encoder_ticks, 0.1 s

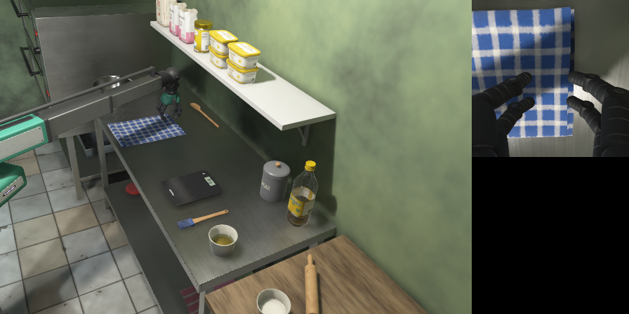R joints -69 260 270 9 -86 24, 377 974 56, -12 12 -98, 71 71 0, 44, tips 19 -30 147, 18 30 147, -18 30 147, -18 -30 147. Torso joints 868. Camera 1059 -688 1039, -15 81 -56, 97 24 9
1260,260,270,2153,1070,2318,44,19,-30,147,18,30,147,-18,30,147,-18,-30,147,868

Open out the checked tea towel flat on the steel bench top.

1241,266,276,2071,1039,2341,44,19,-30,147,18,30,147,-18,30,147,-18,-30,147,868
